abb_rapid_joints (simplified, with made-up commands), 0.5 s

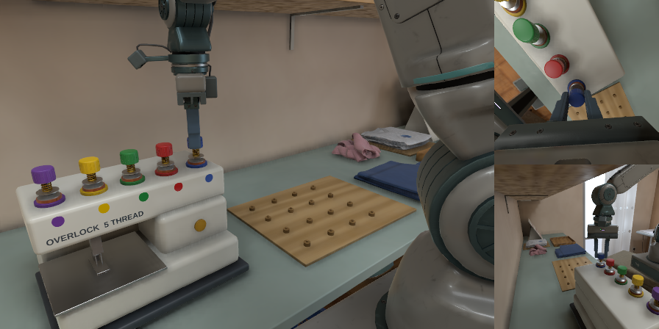R joints -37 19 -33 107 12 57 113, 511 83 255, 1 1 -100, 91 -41 0, 27. Torso joints 537. Base. Camera -44 329 418, 79 -51 -34, -55 -83 -2
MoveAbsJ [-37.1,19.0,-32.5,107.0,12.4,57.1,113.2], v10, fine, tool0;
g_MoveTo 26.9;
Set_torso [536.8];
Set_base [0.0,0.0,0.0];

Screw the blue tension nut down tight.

MoveAbsJ [-43.6,21.0,-41.2,106.7,16.4,58.3,155.0], v80, fine, tool0;
g_MoveTo 18.0;
Set_base [-0.1,0.0,0.0];
